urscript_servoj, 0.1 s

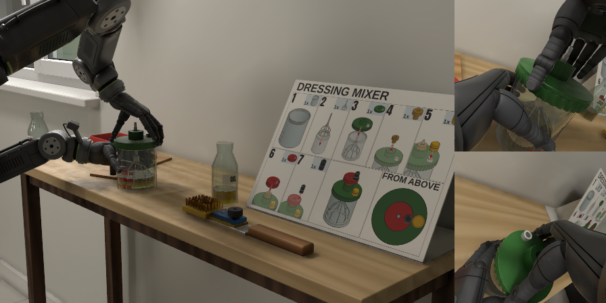R joints 120 7 -127 95 87 -77 127, 540 -49 114, 0 1 -100, 72 -69 -1, 81, tips 12 -19 100, 18 94 102, 3 95 103, -11 92 102, -24 86 87. L joints 15 12 -31 107 24 -37 66, 535 -47 57, 20 -91 -36, -98 -17 -12, 81, tips 13 13 102, 18 -93 102, 3 -88 106, -10 -86 102, -23 -82 88. Torso joints 683. Base. Camera -256 -1255 394, 65 73 -21, 74 -67 1
servoj([2.0883, 0.1224, -2.2199, 1.6612, 1.5205, -1.3455, 2.2082]) # right
rq_move(0) # right
set_thumb([0.012, -0.019, 0.100]) # right
set_index([0.018, 0.094, 0.102]) # right
set_middle([0.003, 0.095, 0.103]) # right
set_ring([-0.011, 0.092, 0.102]) # right
set_little([-0.024, 0.086, 0.087]) # right
servoj([0.2687, 0.2038, -0.5434, 1.8754, 0.4270, -0.6390, 1.1594]) # left
rq_move(0) # left
set_thumb([0.013, 0.013, 0.102]) # left
set_index([0.018, -0.093, 0.102]) # left
set_middle([0.003, -0.088, 0.106]) # left
set_ring([-0.010, -0.086, 0.102]) # left
set_little([-0.023, -0.082, 0.088]) # left
set_torso([0.683])
set_base([0.000, 0.000, 0.0000])

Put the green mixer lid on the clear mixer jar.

servoj([2.0865, 0.1151, -2.2237, 1.6581, 1.5208, -1.3485, 2.2177]) # right
set_thumb([0.012, -0.020, 0.099]) # right
set_index([0.018, 0.095, 0.101]) # right
set_middle([0.003, 0.097, 0.102]) # right
set_ring([-0.011, 0.092, 0.101]) # right
set_little([-0.024, 0.088, 0.086]) # right
servoj([0.2681, 0.2021, -0.5443, 1.8725, 0.4218, -0.6397, 1.1581]) # left
rq_move(17) # left
set_thumb([0.009, -0.026, 0.106]) # left
set_index([0.018, -0.076, 0.107]) # left
set_middle([0.003, -0.067, 0.105]) # left
set_ring([-0.009, -0.078, 0.103]) # left
set_base([0.000, 0.000, 0.0004])
